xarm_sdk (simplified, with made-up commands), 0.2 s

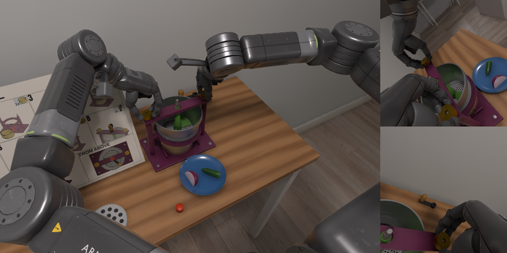R 533 -14 185, 0 0 -100, 91 -41 0, 16, tips 4 32 122, 25 61 124, 5 64 124, -10 42 57, -22 42 51. L 538 162 187, 0 0 -100, 11 99 0, 16, tips 24 -30 124, 25 -64 125, 5 -58 124, -10 -41 58, -21 -40 52. Base. Camera 73 301 666, 57 -34 -75, -48 -87 2
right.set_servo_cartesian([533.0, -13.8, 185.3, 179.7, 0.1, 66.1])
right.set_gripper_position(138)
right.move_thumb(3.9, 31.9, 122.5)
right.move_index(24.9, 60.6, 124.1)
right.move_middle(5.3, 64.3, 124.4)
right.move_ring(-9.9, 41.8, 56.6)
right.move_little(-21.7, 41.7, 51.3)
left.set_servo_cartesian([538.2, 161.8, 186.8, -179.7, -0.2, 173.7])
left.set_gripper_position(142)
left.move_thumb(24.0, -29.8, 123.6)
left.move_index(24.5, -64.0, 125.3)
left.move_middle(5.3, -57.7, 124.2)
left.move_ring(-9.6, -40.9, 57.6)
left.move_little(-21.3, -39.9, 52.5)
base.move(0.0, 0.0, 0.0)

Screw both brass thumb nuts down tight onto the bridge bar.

right.set_servo_cartesian([532.9, -13.7, 186.3, 179.7, 0.2, 66.1])
right.set_gripper_position(6)
right.move_thumb(24.5, 60.7, 111.4)
right.move_index(21.5, 51.3, 120.4)
right.move_middle(5.3, 48.3, 117.4)
right.move_ring(-9.8, 42.6, 55.9)
right.move_little(-21.3, 41.7, 51.4)
left.set_servo_cartesian([537.4, 161.5, 187.7, -179.7, -0.2, 173.7])
left.set_gripper_position(14)
left.move_thumb(11.0, -56.8, 112.6)
left.move_index(21.5, -46.1, 118.5)
left.move_middle(5.3, -47.2, 118.5)
left.move_ring(-10.6, -41.9, 56.6)
left.move_little(-21.1, -40.5, 51.5)
base.move(-0.1, -0.1, -0.1)
